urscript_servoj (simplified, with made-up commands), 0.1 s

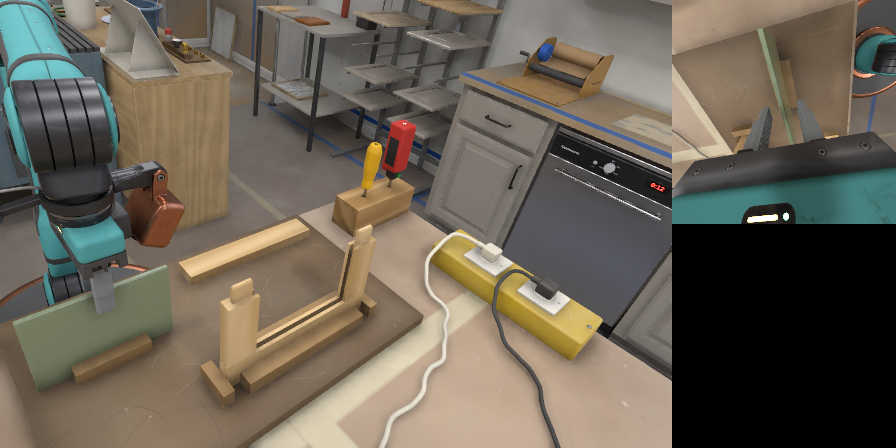R joints 3 -11 100 0 91 -99, 544 -26 148, 0 0 -100, -100 -10 0, 36. Camera 1015 -85 584, -60 56 -57, 59 79 15
servoj([0.0520, -0.1871, 1.7385, -0.0029, 1.5862, -1.7215])
rq_move(172)

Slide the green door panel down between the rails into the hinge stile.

servoj([0.0526, -0.1893, 1.7550, -0.0024, 1.5712, -1.7220])
